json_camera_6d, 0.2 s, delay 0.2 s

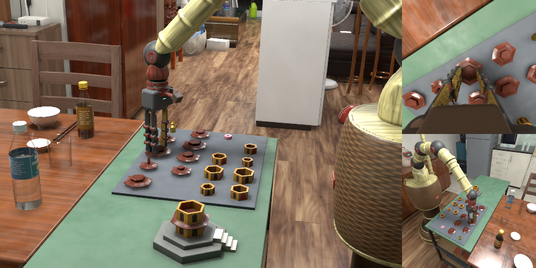R -133 29 1576, -2 93 36, 61 -28 75, 40. Base. Camera 649, 2 -93 -37
{"arm": {"position": [-0.133, 0.029, 1.576], "rotation": [-0.795, -0.237, 0.559, 0.606, -0.275, 0.746], "gripper": 0.040}, "base": [0.000, 0.000, 0.000]}

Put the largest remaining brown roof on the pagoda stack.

{"arm": {"position": [-0.132, 0.016, 1.566], "rotation": [-0.795, -0.237, 0.559, 0.606, -0.275, 0.746], "gripper": 0.033}, "base": [0.000, 0.000, 0.000]}
